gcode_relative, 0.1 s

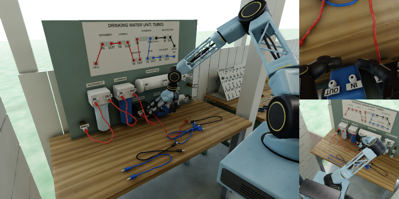R 724 -109 102, 20 2 -98, 46 88 12, 26, tips 0 -26 158, 30 125 157, 0 24 160, -30 125 157. Base. Camera 8 627 636, 71 -58 -39, -64 -76 -3

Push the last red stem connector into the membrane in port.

G91 G1 X-11.2 Y-18.9 Z-3.0 A-0.3 B0.6 C-5.4 S26.0
